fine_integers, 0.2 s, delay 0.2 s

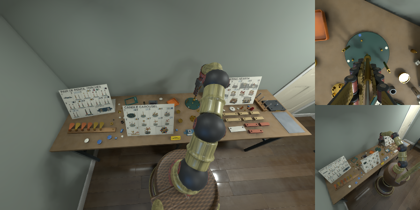R 600 -481 162, -1 0 -100, 14 -99 0, 11. Base. Camera 50 158 938, 57 -22 -79, -36 -93 0
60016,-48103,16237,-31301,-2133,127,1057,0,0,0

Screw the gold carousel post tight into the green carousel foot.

60060,-48152,15284,-31282,-2124,76,35,23,-6,-1
